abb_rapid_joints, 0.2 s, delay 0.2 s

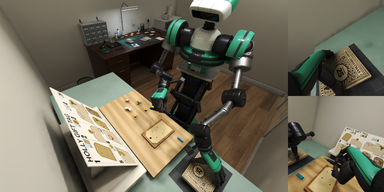R joints 26 12 -39 109 -2 -54 50, 545 51 1016, 41 43 -80, 88 4 47, 1, tips 17 35 107, 19 56 109, 7 46 63, -10 43 56, -22 41 51. L joints 47 20 -28 61 -5 -92 97, 617 348 882, 14 -2 -99, -11 -99 0, 96, tips 15 23 117, 21 -113 120, 4 -112 124, -12 -114 117, -27 -104 102. Torso joints 324. Base. Camera 953 272 1543, -56 -48 -67, -65 76 0
T_ROB_R: MoveAbsJ [26.5,12.3,-39.3,108.6,-1.5,-54.0,49.8], vmax, fine, tool0;
T_ROB_R: g_MoveTo 0.7;
T_ROB_R: Set_thumb [17.4,35.1,106.8];
T_ROB_R: Set_index [19.3,56.1,108.6];
T_ROB_R: Set_middle [6.6,45.5,62.6];
T_ROB_R: Set_ring [-9.8,42.9,56.2];
T_ROB_R: Set_little [-22.1,41.4,51.1];
T_ROB_L: MoveAbsJ [47.0,19.8,-28.3,60.7,-4.6,-92.0,96.6], vmax, fine, tool0;
T_ROB_L: g_MoveTo 96.0;
T_ROB_L: Set_thumb [15.0,22.9,117.2];
T_ROB_L: Set_index [21.4,-112.7,119.7];
T_ROB_L: Set_middle [4.2,-111.6,124.3];
T_ROB_L: Set_ring [-12.0,-113.9,116.8];
T_ROB_L: Set_little [-27.1,-103.9,102.4];
Set_torso [323.9];
Set_base [0.0,0.0,0.0];

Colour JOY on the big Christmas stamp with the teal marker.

T_ROB_R: MoveAbsJ [26.4,12.3,-39.3,108.7,-1.5,-54.1,49.8], vmax, fine, tool0;
T_ROB_R: g_MoveTo 0.0;
T_ROB_R: Set_thumb [19.3,50.2,98.2];
T_ROB_R: Set_index [21.5,40.9,98.1];
T_ROB_R: Set_middle [6.6,45.5,61.9];
T_ROB_R: Set_ring [-9.9,43.0,56.2];
T_ROB_R: Set_little [-21.8,41.4,51.2];
T_ROB_L: MoveAbsJ [47.1,20.1,-28.1,61.6,-4.5,-92.8,96.3], vmax, fine, tool0;
T_ROB_L: Set_thumb [12.4,12.3,120.7];
T_ROB_L: Set_index [20.6,-95.5,124.9];
T_ROB_L: Set_middle [5.1,-93.5,126.4];
T_ROB_L: Set_ring [-12.0,-111.3,118.5];
T_ROB_L: Set_little [-28.6,-104.7,101.8];
Set_base [-0.1,0.0,0.0];
